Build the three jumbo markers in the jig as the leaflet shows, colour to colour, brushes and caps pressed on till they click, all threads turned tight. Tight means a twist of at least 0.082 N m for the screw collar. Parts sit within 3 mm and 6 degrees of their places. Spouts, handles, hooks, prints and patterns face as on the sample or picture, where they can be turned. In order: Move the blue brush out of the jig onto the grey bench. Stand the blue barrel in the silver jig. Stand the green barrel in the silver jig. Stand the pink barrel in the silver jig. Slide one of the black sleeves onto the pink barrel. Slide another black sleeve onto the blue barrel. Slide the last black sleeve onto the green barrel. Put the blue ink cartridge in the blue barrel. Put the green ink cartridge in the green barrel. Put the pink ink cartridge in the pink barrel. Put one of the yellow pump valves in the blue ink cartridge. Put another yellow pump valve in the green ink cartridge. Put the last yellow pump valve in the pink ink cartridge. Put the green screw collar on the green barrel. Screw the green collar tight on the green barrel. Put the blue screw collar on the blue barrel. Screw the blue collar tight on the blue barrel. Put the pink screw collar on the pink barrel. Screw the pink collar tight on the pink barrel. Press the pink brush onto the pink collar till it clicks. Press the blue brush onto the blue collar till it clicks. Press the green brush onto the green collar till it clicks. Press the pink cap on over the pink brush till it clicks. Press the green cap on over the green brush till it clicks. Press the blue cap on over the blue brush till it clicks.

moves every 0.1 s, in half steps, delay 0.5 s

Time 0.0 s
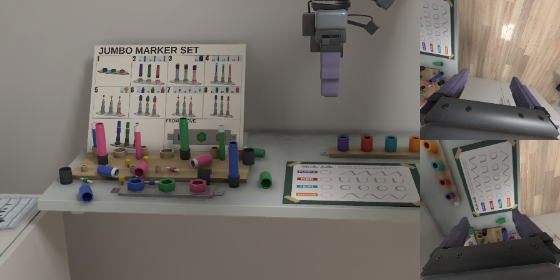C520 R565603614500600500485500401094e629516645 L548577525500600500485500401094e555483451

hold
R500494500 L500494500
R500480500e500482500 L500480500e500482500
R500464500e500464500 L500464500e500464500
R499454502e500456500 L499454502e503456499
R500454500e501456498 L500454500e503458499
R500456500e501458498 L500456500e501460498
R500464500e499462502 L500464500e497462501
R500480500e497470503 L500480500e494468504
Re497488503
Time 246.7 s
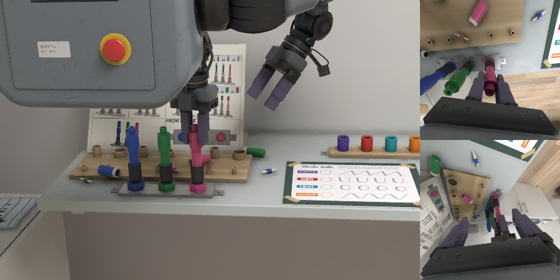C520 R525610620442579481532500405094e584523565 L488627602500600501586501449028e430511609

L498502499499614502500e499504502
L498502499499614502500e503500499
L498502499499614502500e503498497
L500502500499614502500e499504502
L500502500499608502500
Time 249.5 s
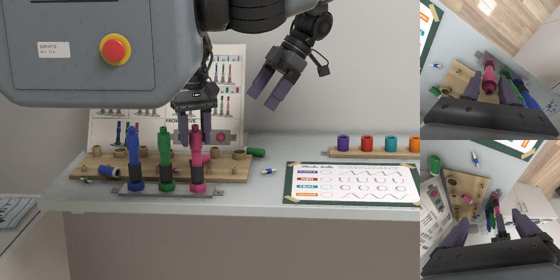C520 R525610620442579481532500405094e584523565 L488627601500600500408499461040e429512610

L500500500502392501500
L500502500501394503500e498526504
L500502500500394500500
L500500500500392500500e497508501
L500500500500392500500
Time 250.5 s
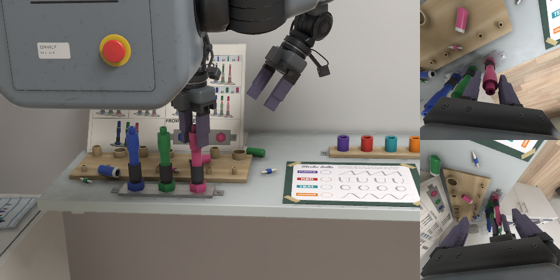C520 R525610620442579481532500405094e584523565 L488628601500600499571499430040e422529616

L500498500499392502500e503498499
L500500500500392500500e500496500
L500500500502394501500e503502499
L500500500502394501500e503496499
L500500500500396500500e500498500
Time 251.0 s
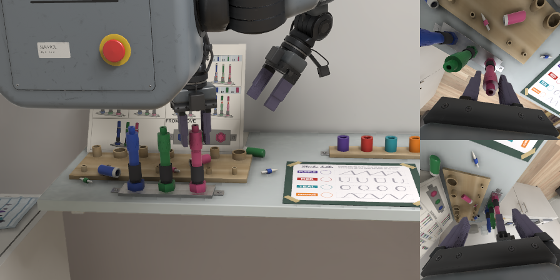C520 R525610620442579481532500405094e584523565 L488628602500600500594500535040e422529616

L500500500500412500500e497502503
L500500500500432500482e500492500
L500500500500462500500
hold
hold
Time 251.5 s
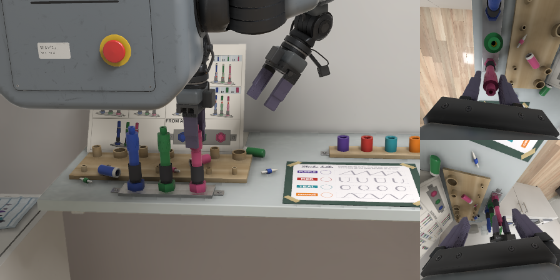C520 R525610620442579481532500405094e584523565 L488628601500600501518499598040e423528616

L500500500500500500500
hold
hold
L500500500500500500493
hold
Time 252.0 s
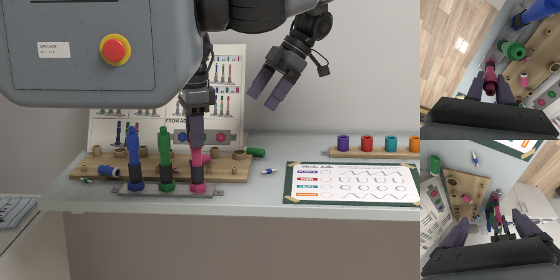C520 R525610620442579481532500405094e584523565 L488627601500600500477499597027e423528616

hold
L500500500500524500504e503486497
L500502500500552500500
L500502500500580500500
L500502500500602500500e510468492
L500502500499612502500
L501502498499614502500
L501502498500614500500e516464485
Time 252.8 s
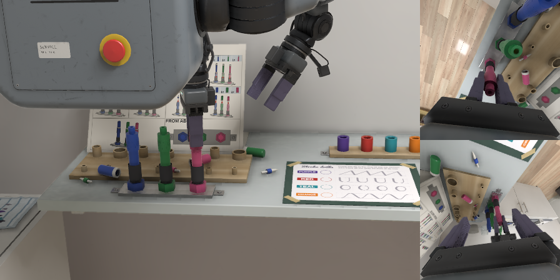C520 R525610620442579481532500405094e584523565 L488628601500600500489500599027e423527616

L499502497498614499500
L499502497497614501500
L499502497499612502500e511484490
L499502497500612500500e503496497
L498502499497614501500e500498500
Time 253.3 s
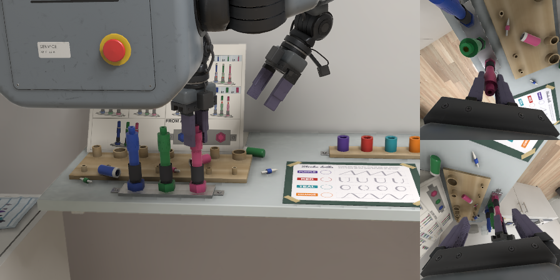C520 R525610620442579481532500405094e584523565 L488628602499600501578500563027e427519613

L500502500497614501500e499504502
L499502497499612502500e499504502
L499502497500614500500e503500499
L498502499497614501500e500500500
L500502500497612501500e500500500
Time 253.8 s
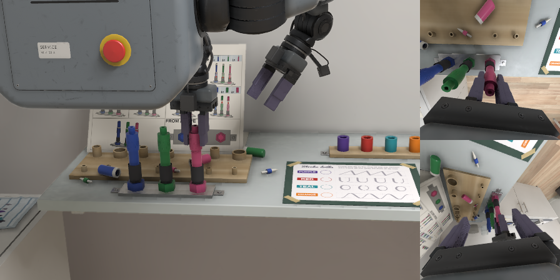C520 R525610620442579481532500405094e584523565 L488628602500600501591500459027e430512610

L499502497500612500500e500502500
L499502497500614500500e499506502
L500502500499614502500e503500499
L500502500497614501500e503500499
L500502500497610501500e499504502
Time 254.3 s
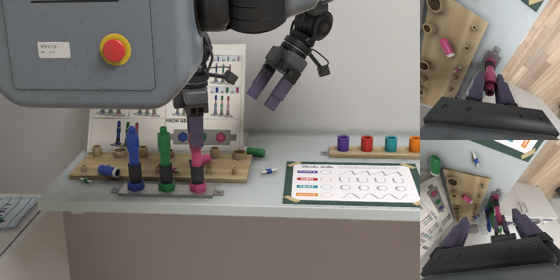C520 R525610620442579481532500405094e584523565 L488628602500600500516500401027e430512610

L498502499500588500500e499506502
L499502497500562500500
L500502500499534502500
L500500500499512502500
hold
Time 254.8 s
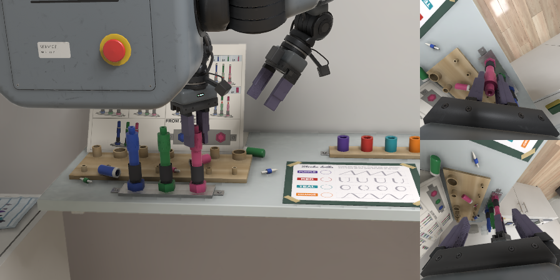C520 R525610620442579481532500405094e584523565 L488628602500600500414500449027e430512610

hold
L498502499500498500512
hold
hold
hold
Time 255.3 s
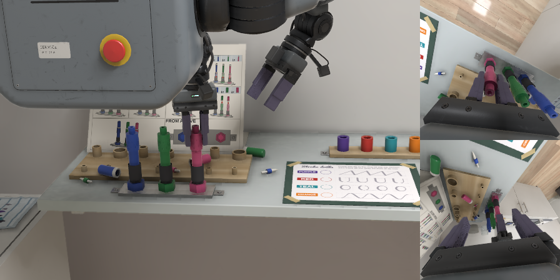C520 R525610620442579481532500405094e584523565 L488628602500600500401500487027e430511609

hold
hold
hold
hold
L500498500497474501500
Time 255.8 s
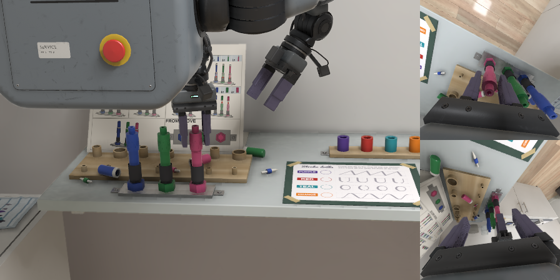C520 R525610620442579481532500405094e584523565 L488628601500600500401500486039e430511609

L500498500497446501500
L500500500500422500500
L500500500500406500500
L500500500500400500500
L502500501500398500500
L500500500500398500500
L500500500502398501500
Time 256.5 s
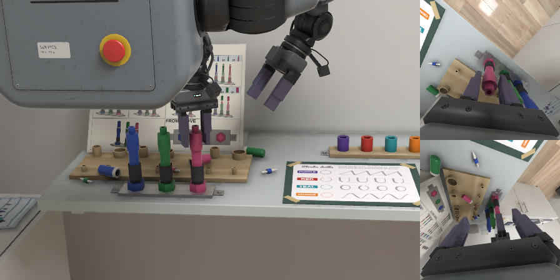C520 R525610620442579481532500405094e584523565 L488628601499600499409499459039e429513610

L500500500501398503500
L500500500500398500500
L500500500500398500500
L500500500500400500500e500510500
L500500500500398500500e500498500
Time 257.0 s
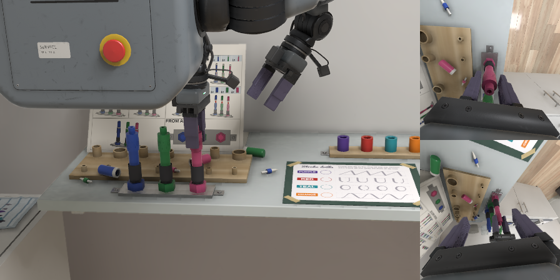C520 R525610620442579481532500405094e584523565 L488628601500600499482499402039e424522614

L500500500500398500500e500496500
L500502500499398502500e503500499
L501502498499398502500e503506499
L500498500500400500500e497498501
L499498502500398500500e497498501
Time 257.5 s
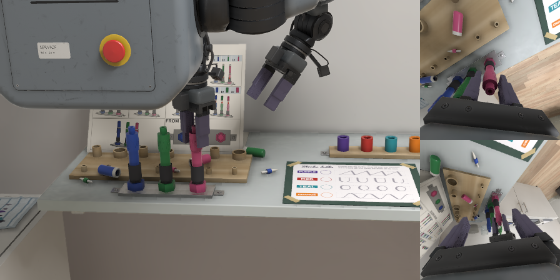C520 R525610620442579481532500405094e584523565 L488628601501600500572499431039e422529616

L500500500500398500500e500496500
L501502498499398502500e505500498
L500500500499398502500e505496498
L499500502502398501500
L499500502502398501500e503500499
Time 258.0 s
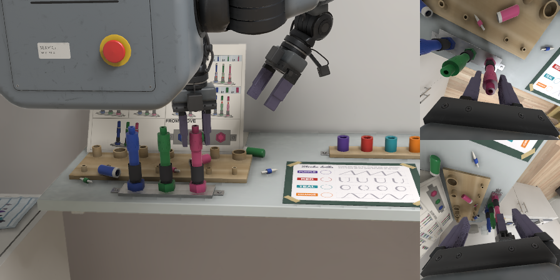C520 R525610620442579481532500405094e584523564 L488628601501600500598499522039e422529616

L501500498500402500500e500496500
L501498498500416500500e500494500
L500500500500436500482e500492500
L499500502500464500500
hold
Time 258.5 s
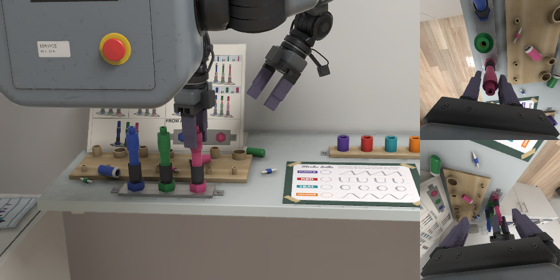C520 R525610620442579481532500405094e584523565 L488628602500600500535500593039e422530616

L500500500
L500500500500500500500
hold
hold
L500500500500500500493
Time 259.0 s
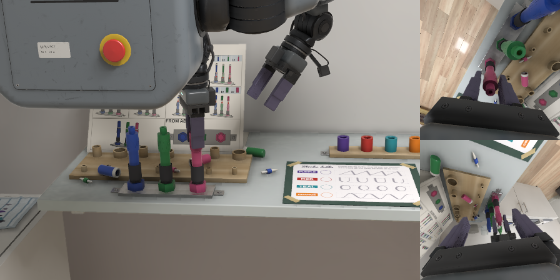C520 R525610620442579481532500405094e584523565 L488628601500600500477500597039e423528616

L500500500500500500504
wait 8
L500500500500524500500
L500502500500552500500e503480497
L500502500500580500500
L500502500500602500500
L501502498500612500500e517464488
L501502498500614500500
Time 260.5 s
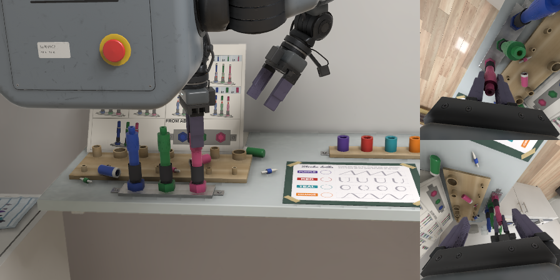C520 R525610620442579481532500405094e584523565 L488628601500600500477500597027e423528616

L501502498500614500500
L501502498500614500500e516468485
L501502498498614499500
L501502498497612501500
L501502498500612500500e507490494
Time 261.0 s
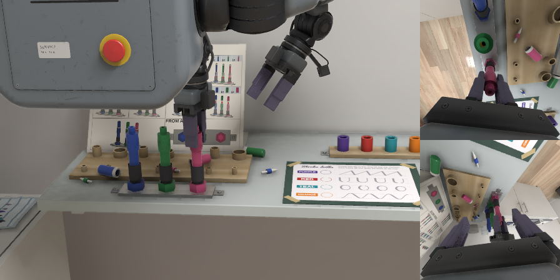C520 R525610620442579481532500405094e584523565 L488628602500600500554500584027e425521614

L499502497500614500500e499504502
L498502499500614500500e499504502
L500502500498614499500e500498500
L500502500497614501500e499504502
L501502498500612500500e499506502
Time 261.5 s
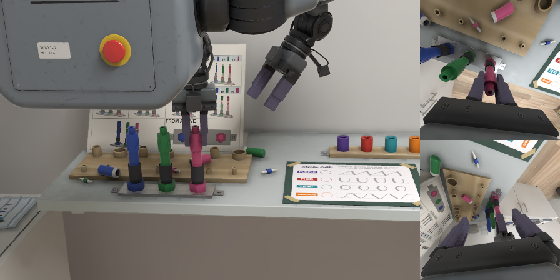C520 R525610620442579481532500405094e584523565 L488628602500600500600500490027e430512610

L499502497500612500500e500500500
L500502500500614500500e500502500
L500502500498614499500e499504502
L500502500498614499500e500500500
L501502498500614500500e500502500
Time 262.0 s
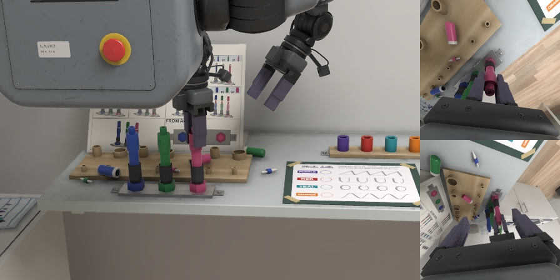C520 R525610620442579481532500405094e584523565 L488628602500600500536500407027e430512610

L501502498500610500500
L501502498500588500500e503500499
L500502500500564500500e495510506
L500502500498534499500
hold
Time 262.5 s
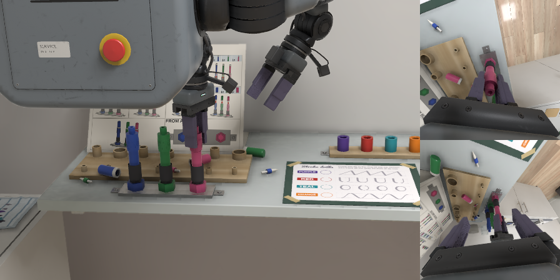C520 R525610620442579481532500405094e584523565 L488628602500600500434500425027e430512610

hold
L501500498500500500511
hold
hold
hold
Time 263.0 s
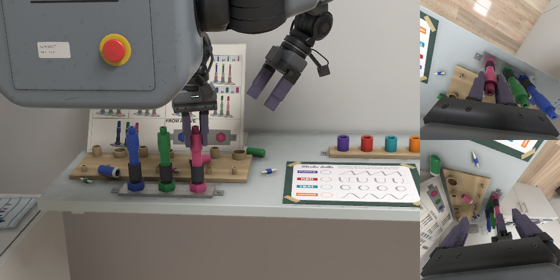C520 R525610620442579481532500405094e584523565 L488628602500600500401500487027e430512610

hold
hold
hold
hold
L499502502500474500500
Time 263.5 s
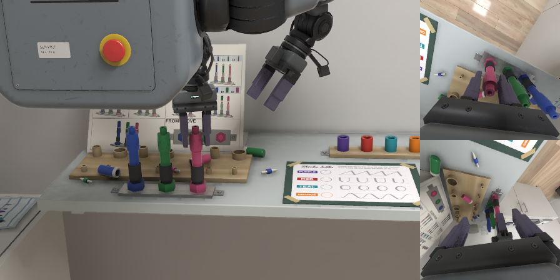C520 R525610620442579481532500405094e584523565 L488628601500600500401500488038e430512610

L497502501499444502500
L497500501499420502500
L499500502500406500500
L500500500500400500500
L500500500500398500500
L500500500502398501500
L500500500500396500500
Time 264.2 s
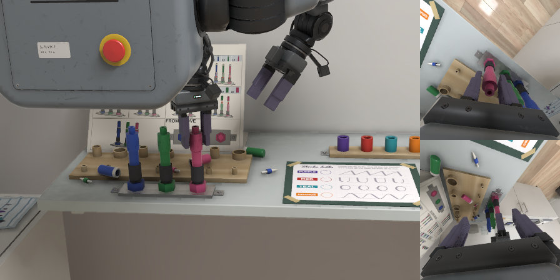C520 R525610620442579481532500405094e584523565 L488629601499600499408499460038e429514611

L500502500500396500500
L500502500500398500500
L500500500500398500500
L500500500500398500500e500502500
L501500498500398500500
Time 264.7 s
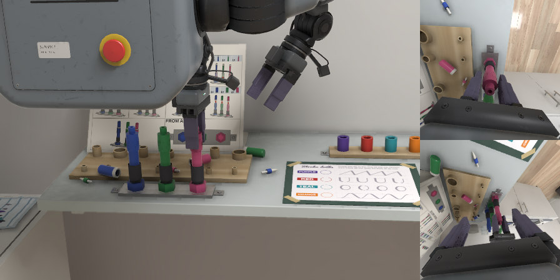C520 R525610620442579481532500405094e584523565 L488628602500600499482499402038e425523615

L500498500500398500500e503492497
L500502500499398502500
L500500500499398502500e503502499
L500500500500398500500e500496500
L500500500502398501500e505492498
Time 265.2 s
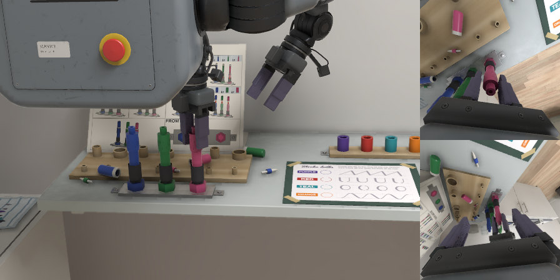C520 R525610620442579481532500405094e584523565 L488628602501600500572499431038e422530616

L500500500500398500500e500498500
L500500500500398500500e500500500
L497500501499396502500e503500499
L500500500500396500500e500502500
L500500500500398500500e500500500
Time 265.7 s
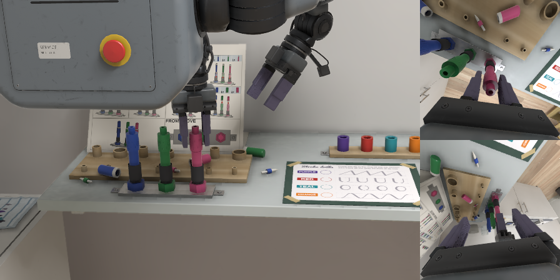C520 R525610620442579481532500405094e584523564 L488629602501600500597500522038e422530616

L500500500500402500500e500504500
L502500501500414500500e503494499
L500500500500434500484
L500500500500464500500
L498502499e503498497
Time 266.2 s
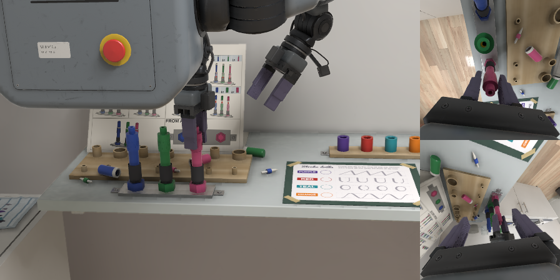C520 R525610620442579481532500405094e584523565 L488629602500600500534500594038e422530616

hold
hold
hold
hold
L500500500500500500492
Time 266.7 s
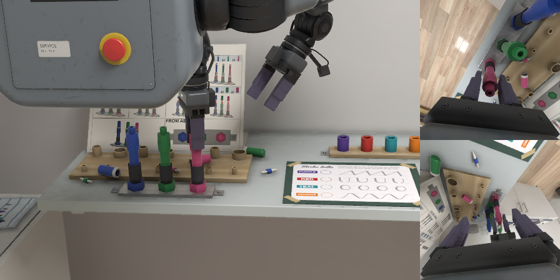C520 R525610620442579481532500405094e584523565 L488629602500600500475500597038e422530616

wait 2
L500500500500524500500
L500500500500552500500
L500500500500580500500
L500500500500602500500e510468493
L500500500499610502500
L500500500499614502500
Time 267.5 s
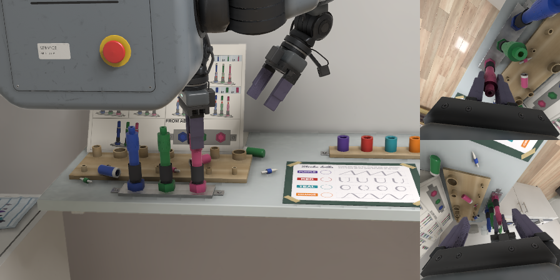C520 R525610620442579481532500405094e584523564 L488629602500600500476500597027e423529616

L500500500500614500500e515466487
L501500498500614500500
L501500498499614502500e519462482
L498500499499614502500
L498500499499614502500e505486494
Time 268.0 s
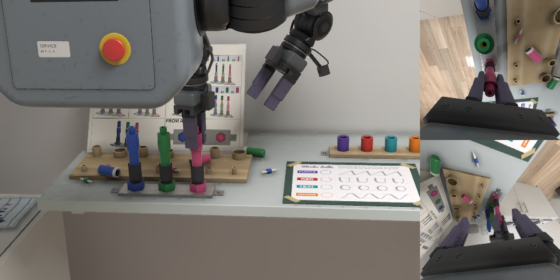C520 R525610620442579481532500405094e584523565 L488629602500600500553500585027e425523614

L498500499499612502500e497504503
L498500499499612502500
L498500499499614502500e503496497
L498500499499614502500e496508505
L498500499499612502500e499504502
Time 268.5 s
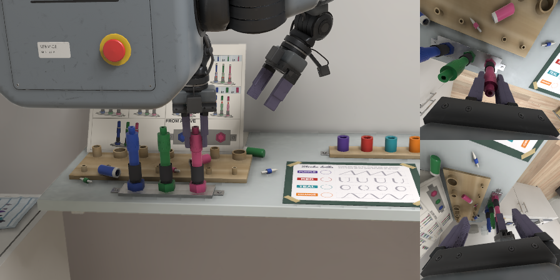C520 R525610620442579481532500405094e584523565 L488629602500600501600500492027e430513610

L498500499499612502500e503500499
L498500499499614502500e503500499
L499500502499614502500e503498497
L499500502499614502500e503500499
L500500500499614502500e499504502
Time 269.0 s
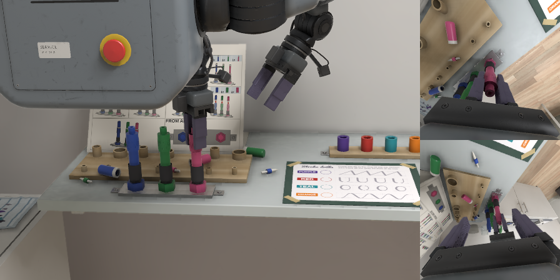C520 R525610620442579481532500405094e584523565 L488629602500600501548500412027e429513610

L500500500500608500500e503496497
L500500500500590500500
L500500500502564501500
L500500500502534501500
L499500502500510500500
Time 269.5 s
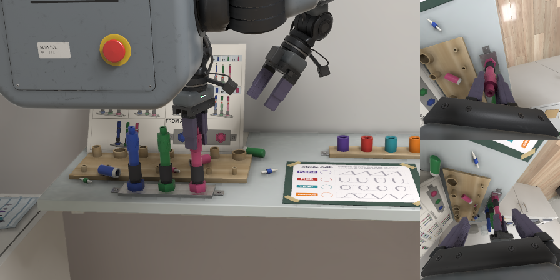C520 R525610620442579481532500405094e584523565 L488629602500600500435500424027e430513610

hold
hold
L500500500500500500511
hold
hold
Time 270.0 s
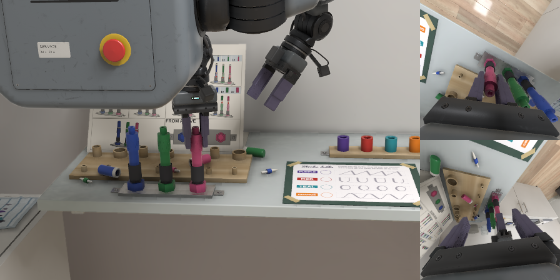C520 R525610620442579481532500405094e584523565 L488629601500600500401500485027e432510608

hold
hold
hold
L498498499502474501500
L498496499502444501500
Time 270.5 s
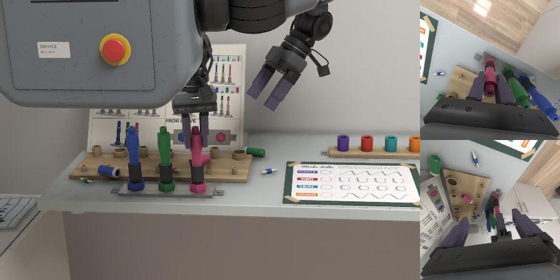C520 R525610620442579481532500405094e584523565 L488629602500600500401500486034e431510609

L498498499500422500500
L500500500500406500500
L500500500500400500500
L500500500500398500500
L500500500501398498500
L500500500501398498500
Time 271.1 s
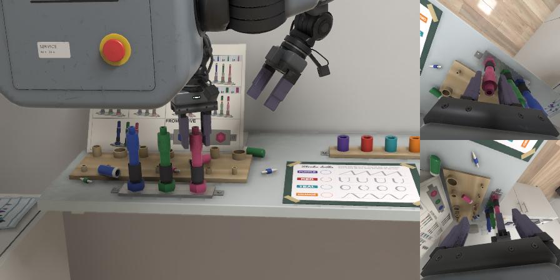C520 R525610620442579481532500405094e584523565 L488629601500600500406500466038e430512609

L500502500500398500500
L500502500500398500500
L500500500500398500500
L500500500500398500500
L500500500500398500500e500508500
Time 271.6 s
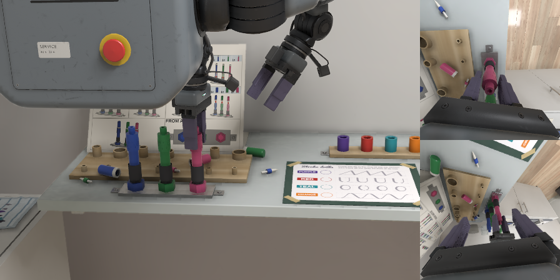C520 R525610620442579481532500405094e584523565 L488629602500600500464500407038e425521614

L500500500500398500500e500496500
L502500501500398500500e503494499
L500500500500398500500e503498499
L500500500500398500500e500502500
L500500500500398500500e500500500
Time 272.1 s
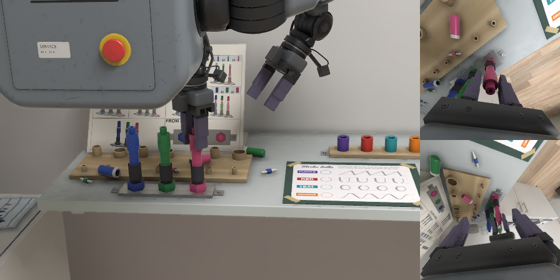C520 R525610620442579481532500405094e584523565 L488629602500600500558500419038e422530616

L500500500500398500500e500504500
L500500500500398500500e503494499
L500500500500398500500e503498499
L500500500500400500500e500498500
L498500499500398500500
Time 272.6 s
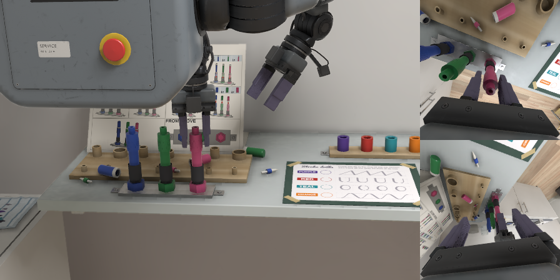C520 R525610620442579481532500405094e584523565 L488629602500600500599500514038e422530616

L498500499500400500500e500498500
L500500500500416500500
L502500501500436500481e503504499
L500502500500464500500
L500500500500488500500
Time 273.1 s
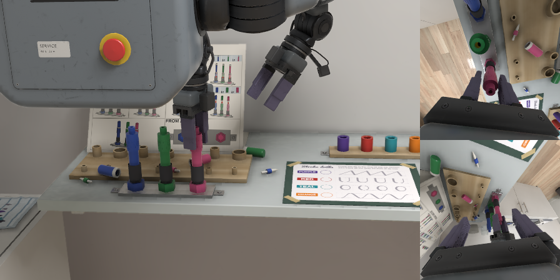C520 R525611620442579481532500405094e584523565 L488629602500600501544499590038e423529616

hold
hold
hold
hold
hold
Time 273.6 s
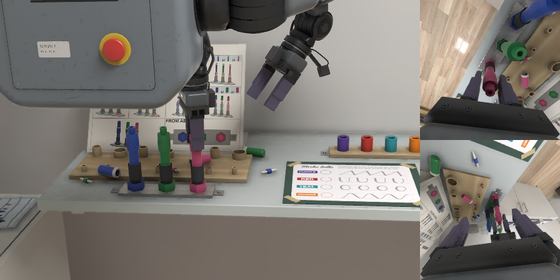C520 R525610620442579481532500405094e584523565 L488629602500600501477499597038e423530616

L500500500500524500500
L500500500500552500500
L500500500500580500500
L500500500500602500500e510468493
L500500500500612500500
L500500500500614500500e514464489
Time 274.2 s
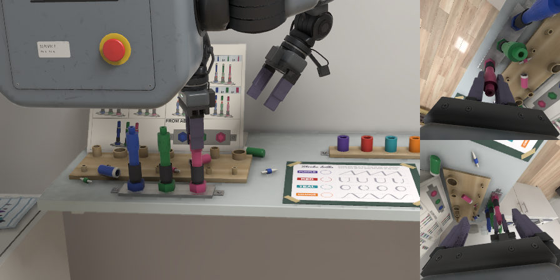C520 R525610620442579481532500405094e584523565 L488629602500600500476499597027e422530616

L501500498499614502500
L501500498499614502500
L499500497499614502500e518464484
L499500497499612502500
L498500499499612502500e511480490
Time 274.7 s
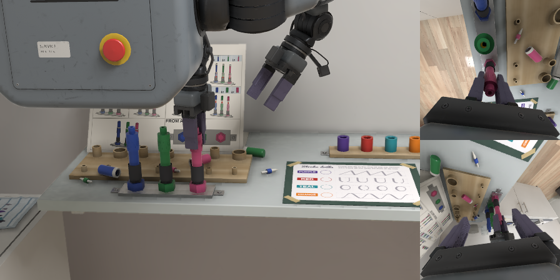C520 R525610620442579481532500405094e584523565 L488629602500600501543499590027e424524615

L498500499499614502500
L498500499499614502500e501496498
L498500499499614502500e497508503
L498500499498614504500e499506502
L498500499500614504500e502504501
